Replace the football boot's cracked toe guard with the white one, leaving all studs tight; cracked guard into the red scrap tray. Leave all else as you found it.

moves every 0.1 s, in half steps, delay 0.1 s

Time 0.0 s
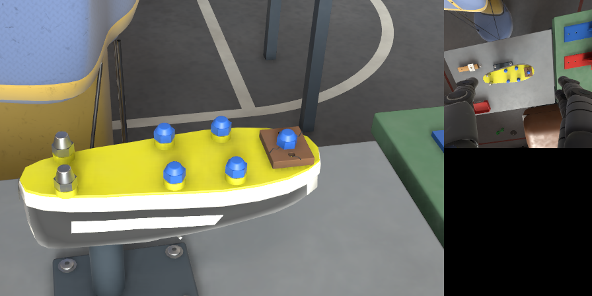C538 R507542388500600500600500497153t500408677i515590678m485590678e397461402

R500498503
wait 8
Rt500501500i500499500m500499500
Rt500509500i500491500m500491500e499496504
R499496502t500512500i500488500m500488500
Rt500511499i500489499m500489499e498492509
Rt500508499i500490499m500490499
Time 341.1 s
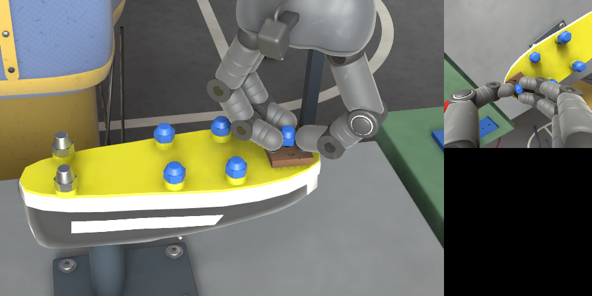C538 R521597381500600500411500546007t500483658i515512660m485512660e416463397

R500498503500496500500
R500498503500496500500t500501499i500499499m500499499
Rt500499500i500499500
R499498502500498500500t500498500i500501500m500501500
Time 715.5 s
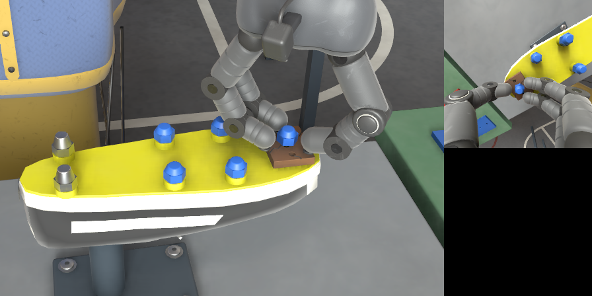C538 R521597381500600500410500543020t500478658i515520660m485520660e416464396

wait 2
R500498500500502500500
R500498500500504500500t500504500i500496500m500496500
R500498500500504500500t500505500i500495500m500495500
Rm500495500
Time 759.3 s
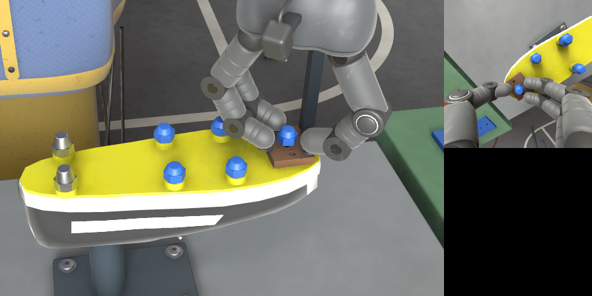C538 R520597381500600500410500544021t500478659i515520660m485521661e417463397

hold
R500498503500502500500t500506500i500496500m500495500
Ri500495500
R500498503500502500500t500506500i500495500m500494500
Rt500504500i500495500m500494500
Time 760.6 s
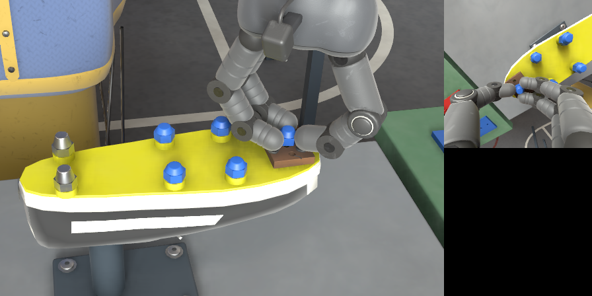C538 R521597381500600500410500544004t500485658i515512660m485511660e417464396

Rt500500499i500499500m500499500
Rt500499500i500501500m500501500
Rt500497500i500502500m500502500
Rt500496500i500504500m500504500
Rt500495500i500505500m500505500
Ri500507500m500510500
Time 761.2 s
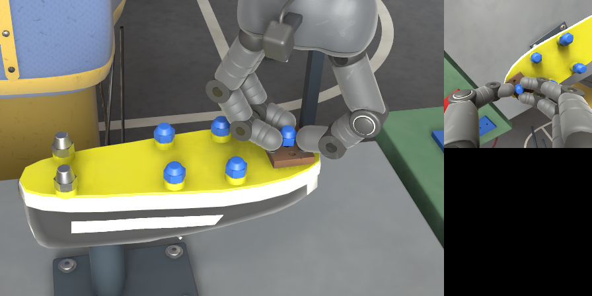C538 R521597381500600500410500544009t500482658i515514660m485513660e417464396

Rm500508500
R500498503m500504500
hold
hold
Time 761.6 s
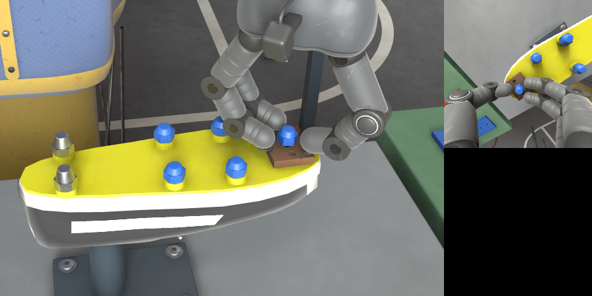C538 R521597381500600500410500544020t500478658i515521660m485521660e417464396

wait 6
R500498500500502500500t500505500i500496500m500496500
Rt500506500i500495500m500495500
Ri500495500m500495500
Rt500503500i500495500m500495500
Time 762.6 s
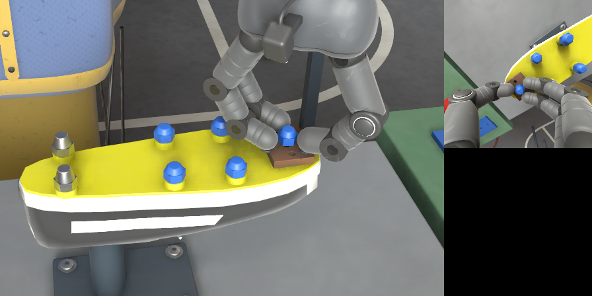C538 R521597380500600500410500544012t500483658i515517660m485517660e417464396

Rt500502500i500495500m500495500
Rt500503500i500495500m500495500
Rt500498500i500495500m500494500
Ri500499500m500494499
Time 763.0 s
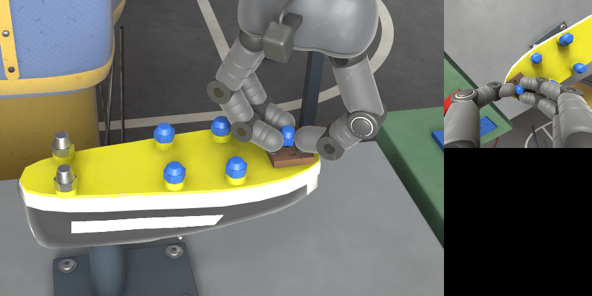C538 R521597380500600500410500544005t500485659i515512660m485513661e417464396

Rt500500499m500499499
Rt500503499i500499499m500498498
R502498501500498500500t500505498i500497498m500497497
Rm500497498
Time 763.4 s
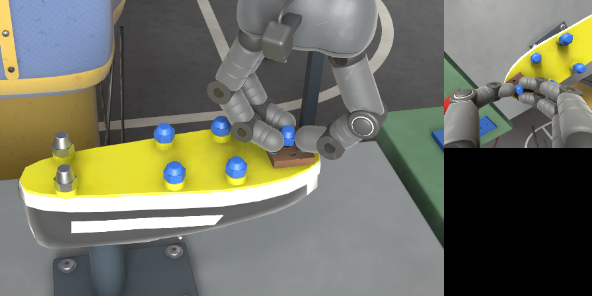C538 R521597381500600500410500544005t500484658i515511660m485512661e417464396

Rt500500499i500499500m500499500
Rt500497500i500501500m500501500
Rt500496500i500503500m500502500
Rt500495500i500504500m500504500
Rt500495500i500505500m500505500
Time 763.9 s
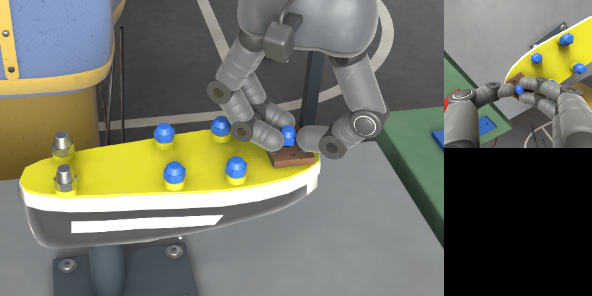C538 R521597381500600500410500544009t500482658i515513660m485514661e417464396

Ri500508500m500508500
Rt500498501i500506500
Rm500503500
Ri500501500
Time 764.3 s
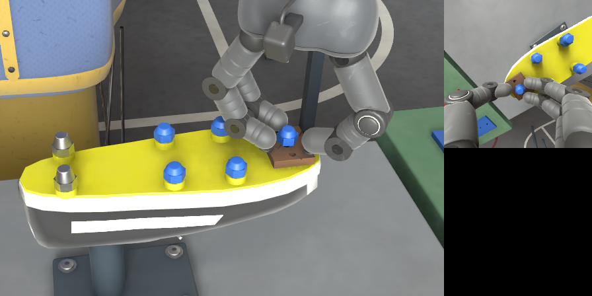C538 R521597380500600500410500544021t500478658i515520660m485521661e417464396

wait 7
R498498503500502500500t500505500i500496500m500495500
Rt500506500i500495500m500494500
Ri500495500
Rt500504500i500495500m500494499
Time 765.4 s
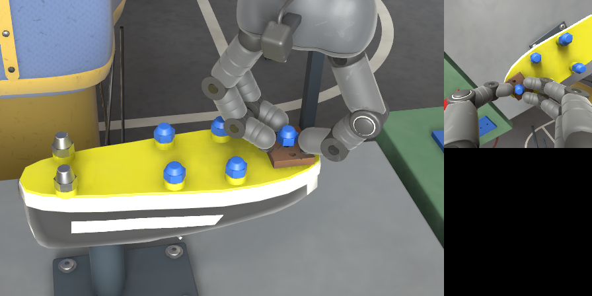C538 R520597381500600500410500544014t500481659i515518660m485518661e417464396

Rt500503500i500495500m500494500
R500498503t500498500i500495500m500494500
Ri500495500m500495500
Rt500500499i500499500m500498499
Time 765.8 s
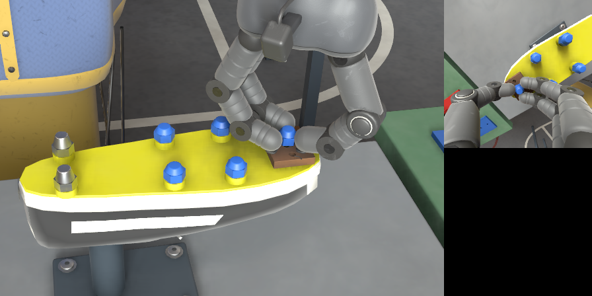C538 R520597381500600500410500544007t500483659i515512660m485511661e417464396

Rt500503499i500499499
Rt500505498i500498498m500497498
R502498501500498500500t500506497i500497497m500496497
Rt500503498i500498498m500497498
Rt500501500i500499500m500499500
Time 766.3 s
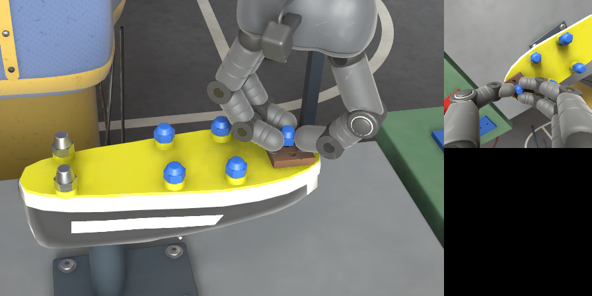C538 R521597381500600500410500544004t500484658i515511660m485511660e417464396

Rt500498501i500501501m500501501
Rt500496501i500503501m500503501
Rt500495500i500504500m500504500
Rt500495500i500505500m500505500
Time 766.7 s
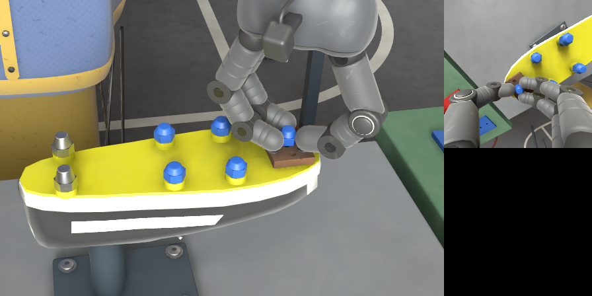C538 R521597381500600500410500544007t500483659i515512660m485512661e417464396

Rt500496500i500508500m500509499
Rt500498500i500506500m500507499
hold
Rm500501500
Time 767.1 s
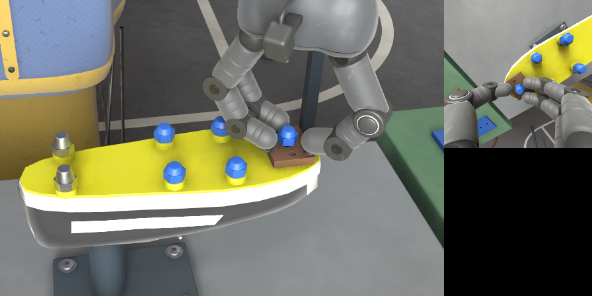C538 R521597381500600500410500544020t500478659i515519660m485520660e417464396

hold
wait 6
R499498502498502499500t500505500i500496500m500496500
Rt500506500i500495500m500495500
R499498502500502500500i500495500m500495500
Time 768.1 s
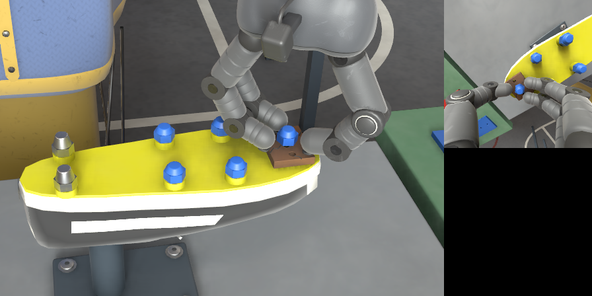C538 R521597381500600500410500544017t500480659i515519660m485519660e417464396

Rt500504500i500495500m500495500
R500498503t500503500i500495500m500495500
Rt500503500i500495500m500495500
Rt500498500i500495500m500495500
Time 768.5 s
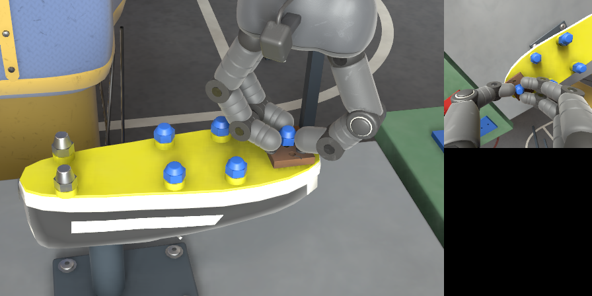C538 R521597381500600500411500545007t500484659i515513660m485514660e416464396

Ri500499500m500494500
Rt500501499i500499499m500499499
R502498501500498500500t500504498i500499498m500499498
Rt500506497i500497498m500498497
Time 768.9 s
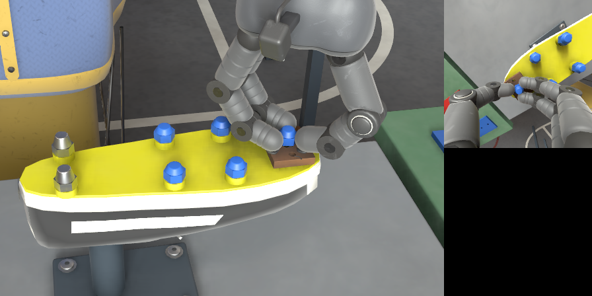C538 R520597381500600500410500544005t500484659i515511660m485511661e416464396

R499498502500498500500t500503498m500497498
Rt500499500i500499500m500499500
Rt500497501i500501501m500501501
Rt500497501i500503501m500502501
Rt500496500i500504500m500504500
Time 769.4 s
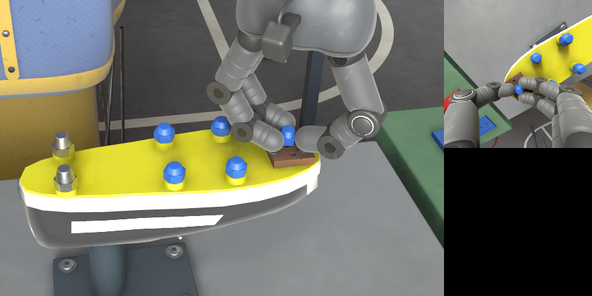C538 R520597381500600500410500544006t500483659i515511660m485512661e416464396

Rt500495500i500505500m500505500
Ri500508500m500509500
R500498503t500498500i500506500m500507500
Rm500504500
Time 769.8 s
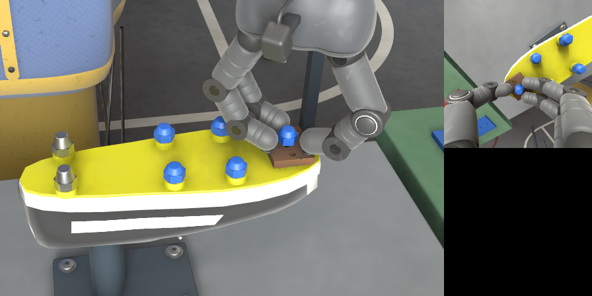C538 R520597381500600500410500544018t500478659i515518660m485519661e416464396

hold
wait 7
R502498501500502500500t500506500i500495500m500495500
Rt500507500m500494500
Ri500495500
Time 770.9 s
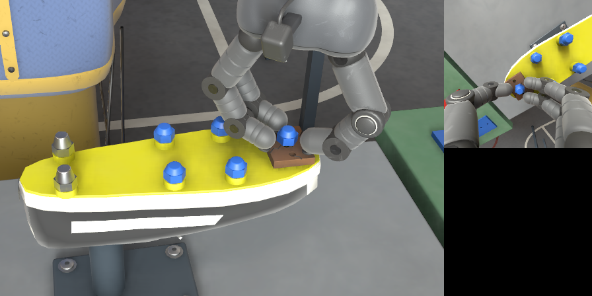C538 R521597381500600500410500544016t500480659i515518660m485519661e416464396

Rt500504500i500495500m500494500
Rt500503500i500495500m500494500
Rt500498500i500495500m500494500
Ri500499499m500494499
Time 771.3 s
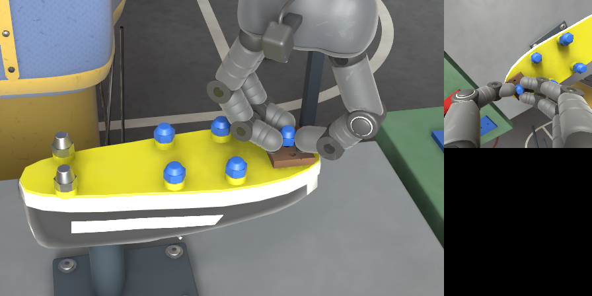C538 R521597381500600500410500544005t500485659i515512661m485512661e417464396

Rt500501499i500499499m500498499
Rt500504498i500498498m500498498
Rt500506497i500496498m500497497
Rt500504498i500497498
R499498502500498500500t500502499i500498499m500498498
Rt500501500i500499500m500499500
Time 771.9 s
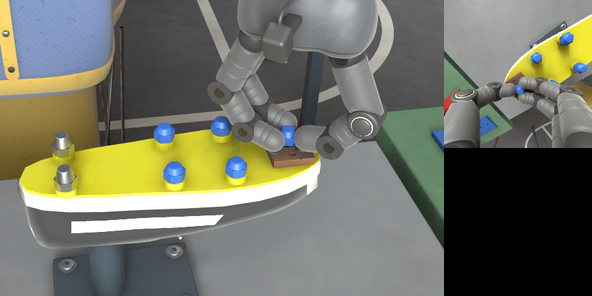C538 R521597381500600500410500544004t500485658i515511660m485511660e417464396

Rt500499500i500501500m500501500
Rt500497500i500503500m500502500
Rt500496500i500504500m500504500
Rt500495500i500505500m500505500
Rt500496500i500507500m500509500
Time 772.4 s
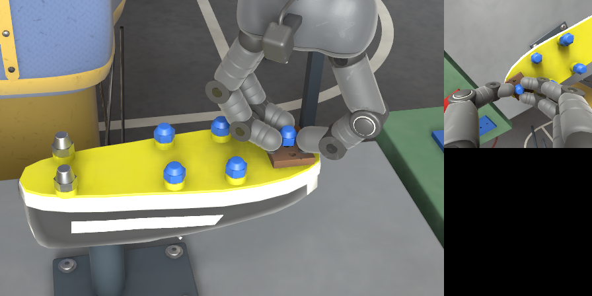C538 R521597381500600500410500544010t500482658i515514660m485514660e417464396

Rt500497500m500507500
Rm500504500
hold
Rm500499500
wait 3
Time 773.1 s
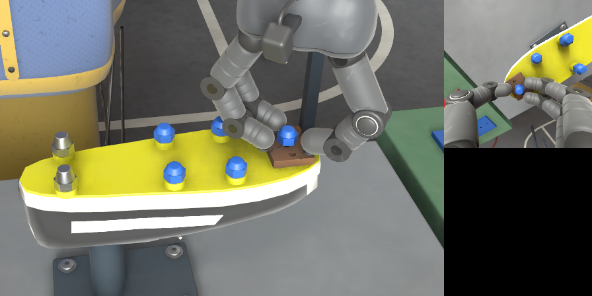C538 R521597381500600500410500544020t500478658i515521660m485520660e416464396

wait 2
R500496503
R500496503500502500500t500504500i500496500m500496500
Rt500505500i500495500m500495500
Rm500495500
Rt500504500i500495500m500495500
